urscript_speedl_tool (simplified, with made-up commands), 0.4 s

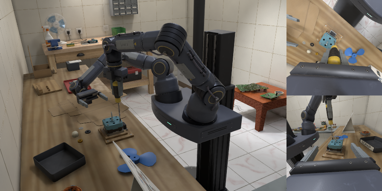R -277 509 1180, 65 7 -76, -76 0 -65, 110. L -142 411 1046, 0 100 0, 82 0 -58, 29. Base. Camera 640, -2 38 92, 100 5 0

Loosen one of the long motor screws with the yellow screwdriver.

right: speedl(in_tool([0.000, 0.000, 0.000, 0.00, 0.00, 0.00]), a=5)
right: rq_move(0)
left: speedl(in_tool([-0.008, -0.004, 0.000, 0.00, 0.00, -2.25]), a=5)
left: rq_move(254)
set_base([0.000, 0.000, 0.000])
